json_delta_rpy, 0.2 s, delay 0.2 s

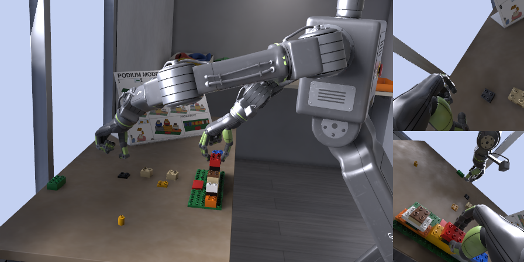R 343 35 848, 1 -1 -100, 94 35 1, 26, tips 16 26 124, 24 68 125, 7 67 126, -10 43 56, -22 41 51. L 627 158 824, 1 -1 -100, -98 20 -1, 28, tips 16 -17 107, 16 -77 108, 6 -43 74, -10 -41 66, -21 -39 60. Base. Camera -128 1256 1293, 39 -88 -27, -91 -42 6

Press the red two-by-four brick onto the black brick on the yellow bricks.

{"right": {"position": {"x": -0.7, "y": -0.3, "z": -7.9}, "grip": 0.11}}
